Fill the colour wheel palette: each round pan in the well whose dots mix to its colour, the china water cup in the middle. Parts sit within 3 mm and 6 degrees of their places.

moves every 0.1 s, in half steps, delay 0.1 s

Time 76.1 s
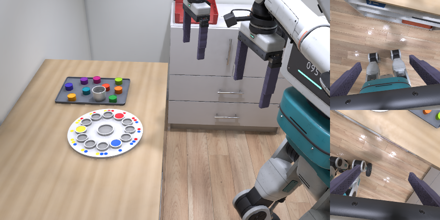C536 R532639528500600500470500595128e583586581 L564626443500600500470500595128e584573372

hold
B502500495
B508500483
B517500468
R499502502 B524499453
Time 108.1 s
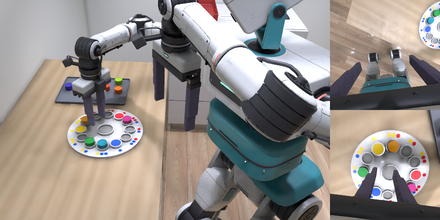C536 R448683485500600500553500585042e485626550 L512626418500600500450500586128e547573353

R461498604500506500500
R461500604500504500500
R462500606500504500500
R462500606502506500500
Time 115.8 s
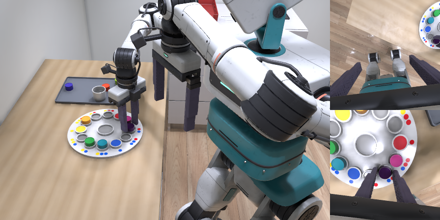C536 R477692485500600500564500577041e494620558 L512626418500600500450500586128e547573353

R486460553
R480470579e573406540
R474482599e589406536
R472490607
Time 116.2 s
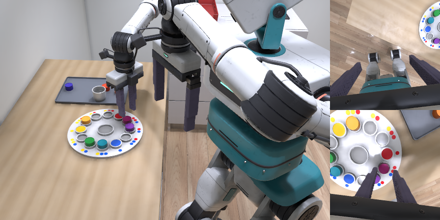C536 R474684499500600500564500577041e504606564 L512626418500600500450500586128e547573353

R472496607
R472498607
R473500609
R473500609
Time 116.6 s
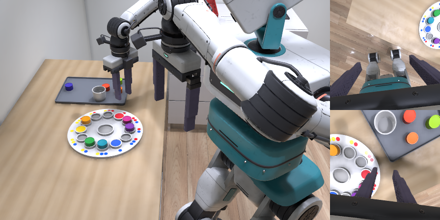C536 R468683523500600500564500577041e521590567 L512626418500600500450500586128e547573353

R472500607
R472500607
R472502607
R475506601
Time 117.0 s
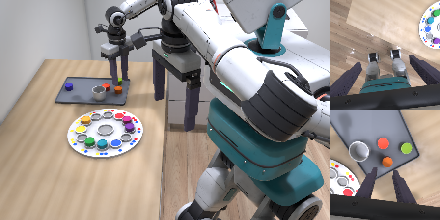C536 R462683547500600499564500577041e528587567 L512626418500600500450500586128e547573353

R476508590
R483512566e495518505
R491512539
R496508517
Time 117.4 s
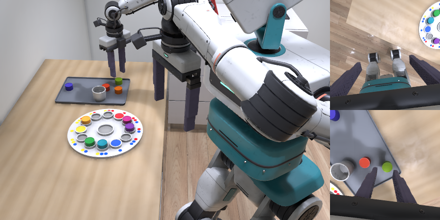C536 R458685564500600499564500577041e527589568 L512626418500600500450500586128e547573353

hold
hold
hold
R500518498
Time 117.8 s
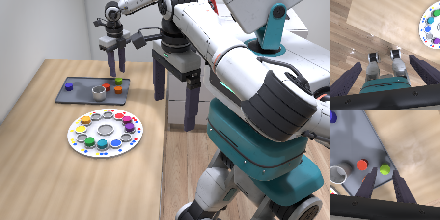C536 R458686565500600500564500577041e527590568 L512626418500600500450500586128e547573353

R501536498
R501540498
R500532500
R500520500
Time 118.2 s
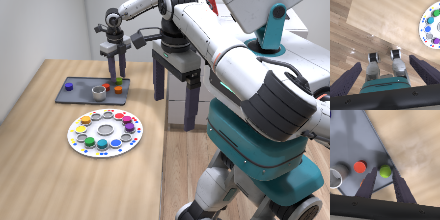C536 R458693565500600500564500577041e525592568 L512626418500600500450500586128e547573353

R500508500500500500460
R500502500
hold
R500502500
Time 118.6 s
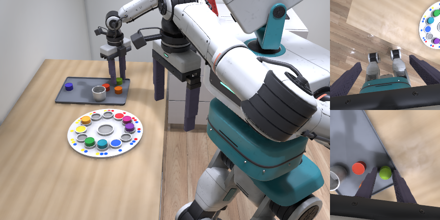C536 R458695565500600500564500577041e524592569 L512626418500600500450500586128e547573353

hold
hold
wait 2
R500488500
R500474498
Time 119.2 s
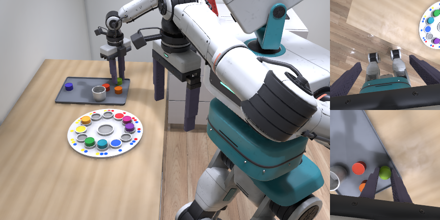C536 R458695565500600500564500577030e524592569 L512626418500600500450500586128e547573353

R496456484
R494446465
R487452437
R482466416
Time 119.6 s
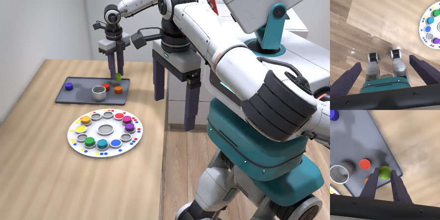C536 R457686561500600500564500577030e526590568 L512626418500600500450500586128e547573353

R481482404
R480490398498498500500
R478496398
R478500398
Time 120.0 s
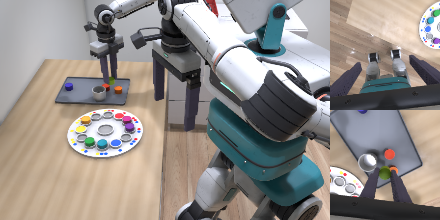C536 R452681541500600500564500577030e519592567 L512626418500600500450500586128e547573353

R480500398
R480500398
R478500398
R478500398
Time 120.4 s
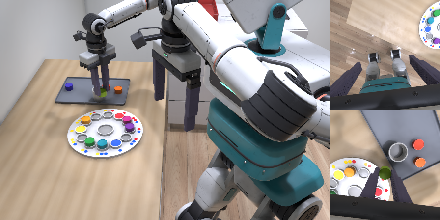C536 R447681519500600500564500577030e506603565 L512626418500600500450500586128e547573353

R478502398
R478502398e427584435
R478504398e430570424
R480506400e438558420
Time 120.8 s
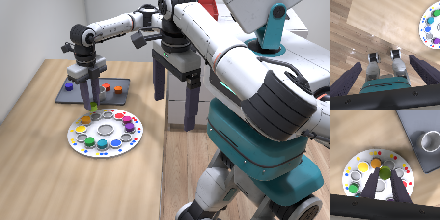C536 R442681496501600500564500577030e489623554 L512626418500600500450500586128e547573353

R482514408
R483520420
R489524447
R496522474
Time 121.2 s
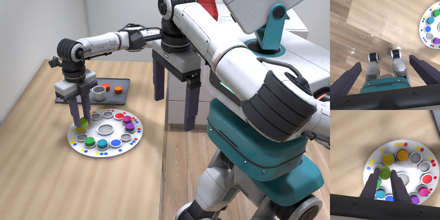C536 R438684476500600500564500577030e477634537 L512626418500600500450500586128e547573353

R498514492
hold
R500500500
hold
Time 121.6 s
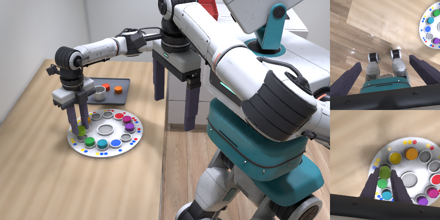C536 R437687473500600500564500577030e476636535 L512626418500600500450500586128e547573353

R500502500
R500512500
R500522502
R500524500
R500522500
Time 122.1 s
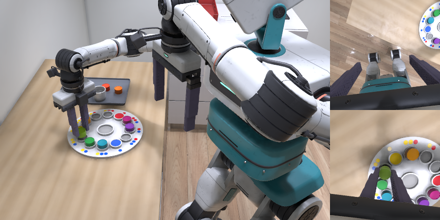C536 R437689473500600500564500577030e477637535 L512626418500600500450500586128e547573353

R502518500
R502510500500500500512
R500504500
hold
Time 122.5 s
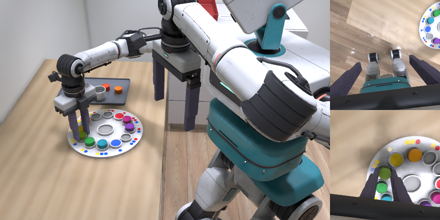C536 R437693473500600500564500577030e477638535 L512626418500600500450500586128e547573353

hold
hold
hold
R500488500
R499474504
